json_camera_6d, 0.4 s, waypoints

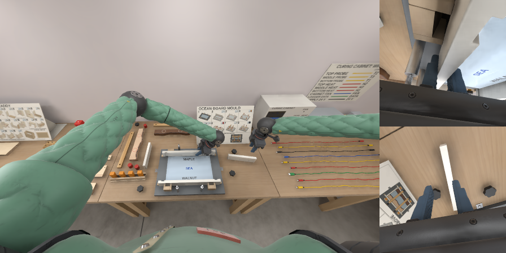R 405 139 818, 0 69 72, -13 72 -68, 33. L 53 188 898, -56 58 59, 2 72 -69, 16. Base. Head 0 46. Camera 830, 0 -69 -72
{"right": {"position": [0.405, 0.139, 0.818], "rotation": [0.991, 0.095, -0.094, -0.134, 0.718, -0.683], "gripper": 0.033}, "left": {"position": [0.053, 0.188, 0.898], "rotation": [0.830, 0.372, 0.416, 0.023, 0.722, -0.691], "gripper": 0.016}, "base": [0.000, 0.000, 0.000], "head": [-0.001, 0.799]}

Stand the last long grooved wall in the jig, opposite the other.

{"right": {"position": [0.405, 0.138, 0.819], "rotation": [0.991, 0.096, -0.093, -0.134, 0.717, -0.684], "gripper": 0.033}, "left": {"position": [0.054, 0.194, 0.905], "rotation": [0.826, 0.376, 0.420, 0.023, 0.723, -0.691], "gripper": 0.001}, "base": [0.000, 0.000, 0.000], "head": [0.000, 0.796]}
